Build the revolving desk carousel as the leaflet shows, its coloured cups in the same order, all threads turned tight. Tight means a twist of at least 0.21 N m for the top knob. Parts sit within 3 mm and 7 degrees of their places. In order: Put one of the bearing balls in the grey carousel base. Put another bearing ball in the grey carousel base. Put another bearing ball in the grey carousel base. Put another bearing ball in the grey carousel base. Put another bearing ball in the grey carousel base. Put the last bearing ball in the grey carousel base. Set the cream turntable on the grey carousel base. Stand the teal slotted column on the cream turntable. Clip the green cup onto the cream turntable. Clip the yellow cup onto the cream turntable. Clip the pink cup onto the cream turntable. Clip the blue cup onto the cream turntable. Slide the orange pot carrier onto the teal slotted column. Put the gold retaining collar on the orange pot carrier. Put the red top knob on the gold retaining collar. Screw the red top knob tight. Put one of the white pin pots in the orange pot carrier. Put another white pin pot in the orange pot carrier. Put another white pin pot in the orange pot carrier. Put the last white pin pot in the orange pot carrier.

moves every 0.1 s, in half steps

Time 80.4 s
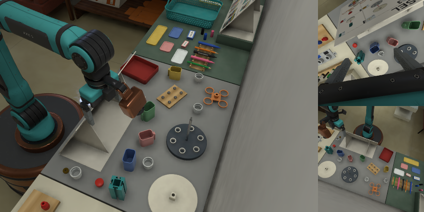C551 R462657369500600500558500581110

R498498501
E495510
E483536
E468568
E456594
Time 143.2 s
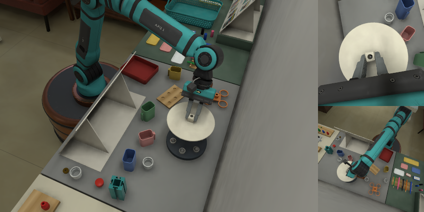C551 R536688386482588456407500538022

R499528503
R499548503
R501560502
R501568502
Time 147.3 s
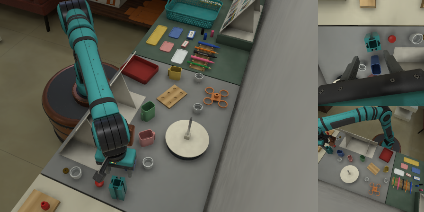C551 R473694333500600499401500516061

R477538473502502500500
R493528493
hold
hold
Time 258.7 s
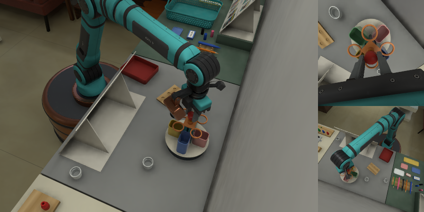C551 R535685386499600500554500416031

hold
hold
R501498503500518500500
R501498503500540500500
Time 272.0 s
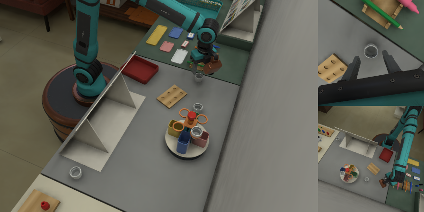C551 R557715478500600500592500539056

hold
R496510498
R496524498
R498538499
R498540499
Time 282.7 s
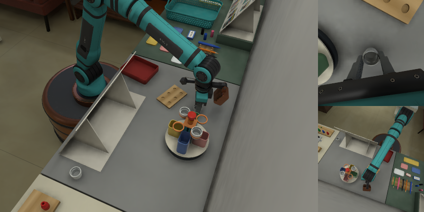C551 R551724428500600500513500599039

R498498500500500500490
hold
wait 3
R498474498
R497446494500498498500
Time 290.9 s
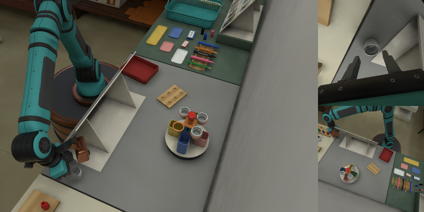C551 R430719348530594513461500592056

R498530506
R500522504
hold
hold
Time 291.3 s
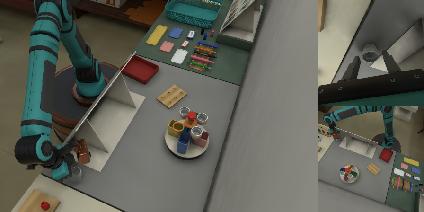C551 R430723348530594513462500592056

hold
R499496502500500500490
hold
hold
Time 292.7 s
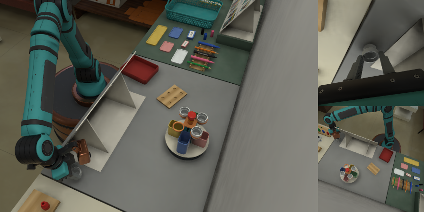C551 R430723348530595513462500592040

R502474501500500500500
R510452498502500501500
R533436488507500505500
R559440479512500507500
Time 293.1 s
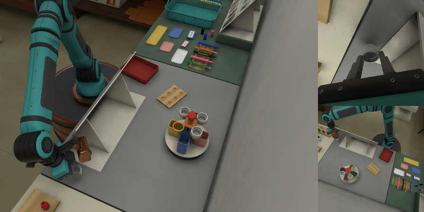C551 R433716347528595514462497592040

R590444485514498508500
R610444502512498507500
R627438529507496503500
R634438543
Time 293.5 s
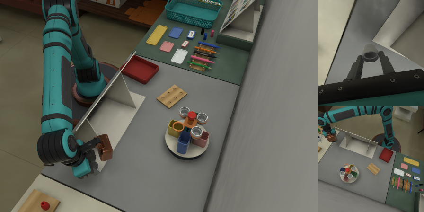C551 R453706347524595521461490591040

R635440555499498497500
R633440560497500497500
R631438564495500496500
R631440566495502496500
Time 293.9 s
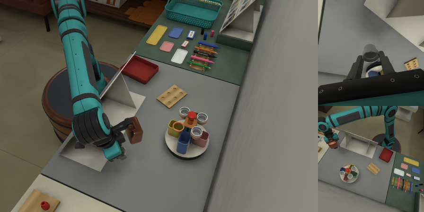C551 R476696357525595520460491591040

R632442567495502496500
R632440568493502495500
R632442567494502493500
R631444569494502493500
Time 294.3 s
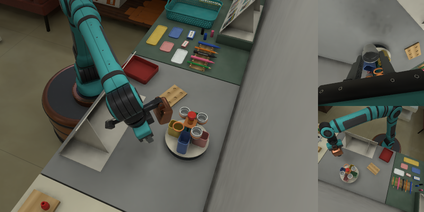C551 R499687369527595516461496592040

R632450569
R626458566495500496500
R607476555495500496500
R583494545
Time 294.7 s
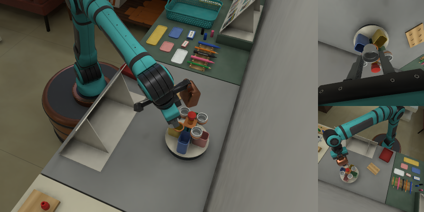C551 R520681379529595513461499592040

R549516527497502497500
R526530515
R508528506
hold
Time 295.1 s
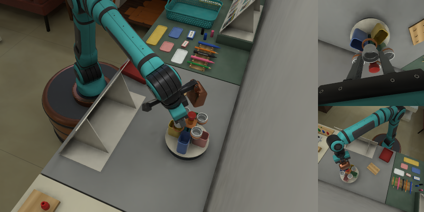C551 R525685382530595513462500593040

hold
hold
R499508502
R499520502
R501530503
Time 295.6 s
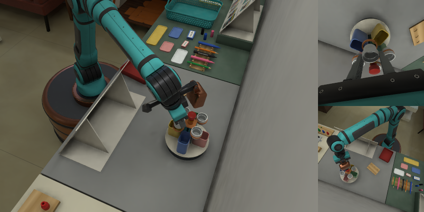C551 R525687382530595512462500592040

R501532503
R501526503501500498500
R499518502
R501516503
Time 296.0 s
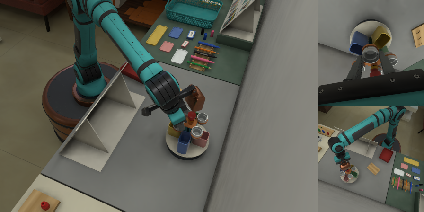C551 R525691381531594512462500593040

hold
hold
R500496504500500500500
hold
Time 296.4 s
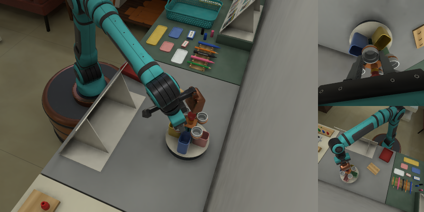C551 R525693381530594513462500593040

hold
R501496503501500498510
R501496503501500498509
hold
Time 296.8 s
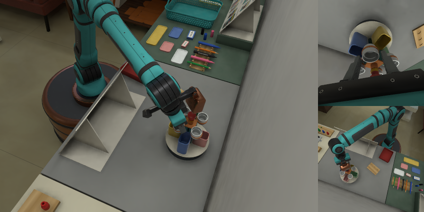C551 R526693381530594513462500592050

R498496504
R498494504
R500476504
R501454503
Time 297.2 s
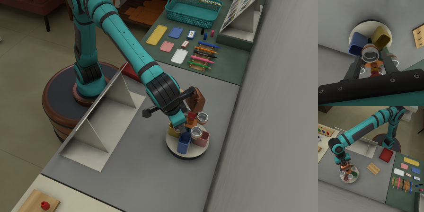C551 R525692382531594513462499592049

R501422503
R499402502
R498390504
R498394504
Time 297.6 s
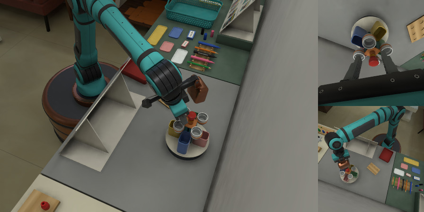C551 R525677382531594513462500592049

R499414502
R499438502
R499466502
hold
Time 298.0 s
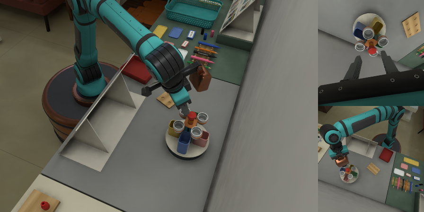C551 R525665381531594513462500592049

hold
hold
hold
hold
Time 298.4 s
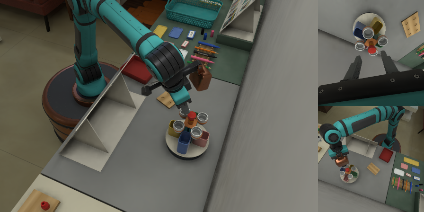C551 R525665381531594513462499592049

hold
hold
hold
hold
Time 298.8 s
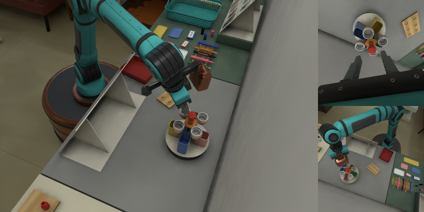C551 R525665381531594513462499592049

done
